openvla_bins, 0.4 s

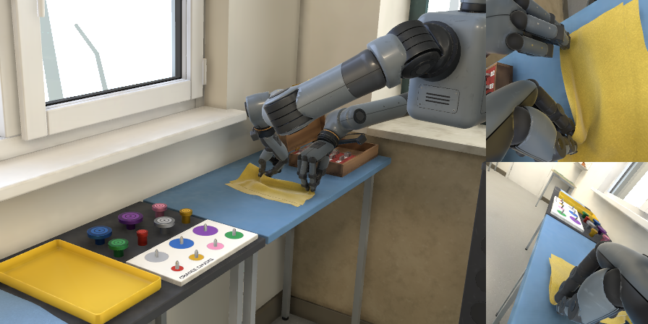R 195 69 1775, -15 98 9, -71 -5 -70, 0, tips 15 39 124, 23 47 124, 6 49 125, -13 42 58. L 66 37 1845, -39 76 52, -92 -33 -21, 0, tips 14 -37 124, 24 -48 124, 6 -48 124, -13 -42 57. Base. Camera 618, 3 -95 -30

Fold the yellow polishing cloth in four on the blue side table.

125 124 124 128 128 128 30 126 109 135 129 141 130 128 140 132 128 127 133 125 121 124 128 128 128 31 126 148 136 129 115 131 128 114 132 128 129 133 128 128 128
